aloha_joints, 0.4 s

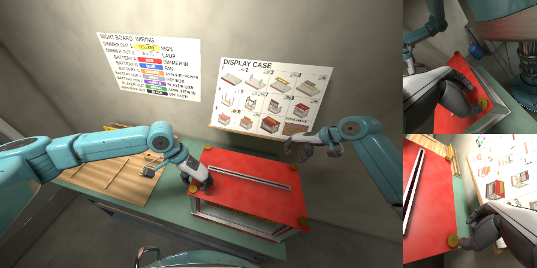R joints 21 47 -7 97 61 -82 -20, 449 -376 331, -11 -6 -99, 85 52 -12, 37, tips 15 21 124, 21 73 125, 4 73 125. L joints 68 31 -85 110 85 -61 -32, 327 22 330, 4 6 -100, 27 96 7, 38, tips 15 -20 125, 21 -73 125, 4 -73 125. Torso joints 563. Base. Head 0 45. Camera 96 0 804, 71 0 -70, 0 -100 0
[1.183, 0.543, -1.478, 1.918, 1.488, -1.067, -0.566, 0.40, 0.015, -0.020, 0.125, 0.021, -0.073, 0.125, 0.004, -0.073, 0.125, 0.365, 0.821, -0.117, 1.695, 1.065, -1.432, -0.345, 0.39, 0.015, 0.021, 0.124, 0.021, 0.073, 0.125, 0.004, 0.073, 0.125, 0.563, 0.000, 0.000, 0.000, 0.001, 0.780]

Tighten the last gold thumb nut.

[1.148, 0.594, -1.473, 2.033, 1.239, -1.012, -0.145, 0.39, 0.015, -0.021, 0.124, 0.021, -0.073, 0.126, 0.004, -0.073, 0.125, 0.437, 0.829, -0.159, 1.576, 1.230, -1.482, -0.680, 0.39, 0.015, 0.021, 0.125, 0.021, 0.073, 0.125, 0.004, 0.073, 0.125, 0.563, 0.000, 0.000, 0.000, 0.003, 0.779]
